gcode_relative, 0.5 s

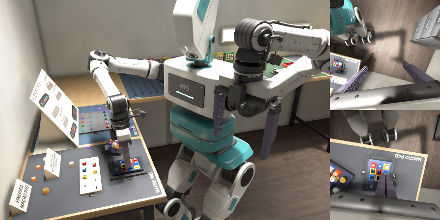R 406 -45 837, -3 9 -100, 41 91 7, 3. L 343 398 1126, 0 0 -100, 0 100 0, 128. Base. Camera 857 723 1492, -58 -69 -43, -76 65 -1

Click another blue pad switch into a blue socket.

T1 G91 G1 X-1.5 Y5.2 Z-13.9 A-4.1 B-1.8 C0.1 S0.0
